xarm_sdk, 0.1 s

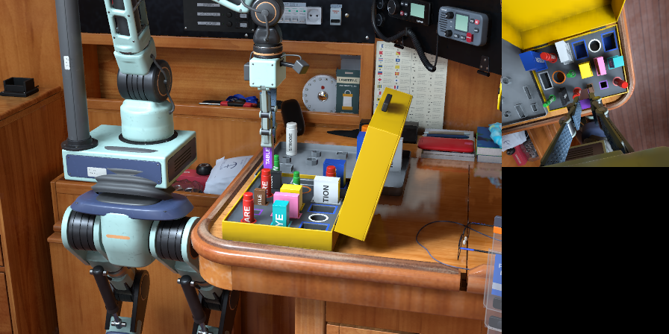R -104 -350 200, 1 0 -100, -100 -1 -1, 19. Base. Camera -1704 -760 720, 91 26 -34, 27 -96 -1
arm.set_servo_cartesian([-104.0, -349.7, 199.9, -179.6, -0.1, -89.7])
arm.set_gripper_position(119)
base.move(0.0, 0.0, 0.0)

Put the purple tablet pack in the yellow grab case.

arm.set_servo_cartesian([-151.4, -340.4, 188.9, -180.0, 0.1, -89.7])
arm.set_gripper_position(83)
base.move(0.1, 0.0, 0.0)
